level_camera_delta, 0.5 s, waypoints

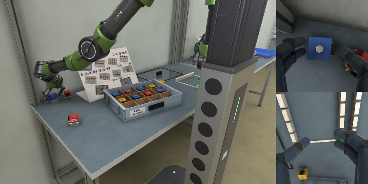R 453 360 1331, 0 100 0, 69 0 -73, 44, tips 0 -31 146, 12 30 147, -12 30 147. L -511 474 997, -35 89 30, 65 0 76, 60, tips 0 39 145, 12 -38 146, -12 -38 146. Base. Camera 512, 0 41 91, 100 -1 0

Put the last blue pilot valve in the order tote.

R500500500500500500499t500501500i500500500m500499500 L500500500500500500485t500492500i500508500m500508500 B500500500
